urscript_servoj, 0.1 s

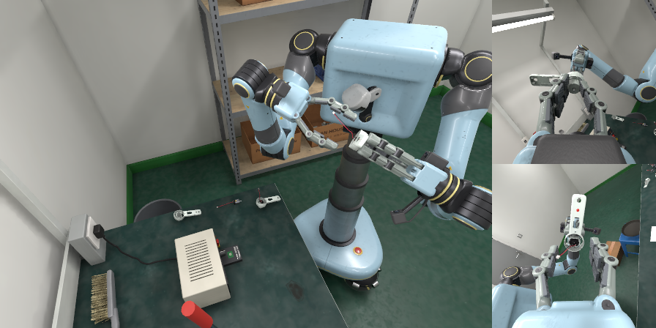R joints 55 -4 108 75 -103 -160, 479 -5 562, 11 96 -26, 74 -26 -62, 56. L joints 38 3 102 108 -75 -84, 484 45 548, -3 -94 34, -77 -20 -61, 19. Torso joints 460. Camera 967 66 942, -60 -38 -70, -47 88 -8
servoj([0.9667, -0.0612, 1.8812, 1.3124, -1.8041, -2.7840]) # right
rq_move(118) # right
servoj([0.6648, 0.0610, 1.7806, 1.8899, -1.3172, -1.4645]) # left
rq_move(208) # left
set_torso([0.460])

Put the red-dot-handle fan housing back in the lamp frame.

servoj([0.9539, -0.1331, 1.8730, 1.2322, -1.8183, -2.8109]) # right
servoj([0.6648, 0.0603, 1.7810, 1.8889, -1.3171, -1.4644]) # left
rq_move(230) # left
